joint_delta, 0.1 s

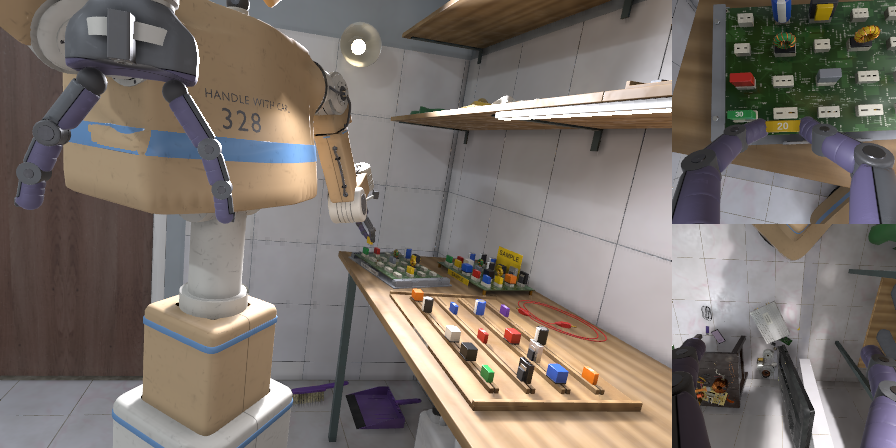R joints 150 59 -121 143 -81 34 128, 241 -342 1139, 0 0 -100, 76 64 0, 126, tips 0 -74 146, 0 74 147. L joints 8 21 105 97 61 -103 -22, -4 705 904, 31 41 -86, 80 -60 0, 22, tips 0 19 145, 0 -20 146. Torso joints 590. Base. Camera 546 -554 1204, -47 86 -19, 86 49 11

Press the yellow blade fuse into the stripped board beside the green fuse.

R500500500499500500500500t500500500i500500500 L527514505475497531485485t500474488i500540477 B500500500
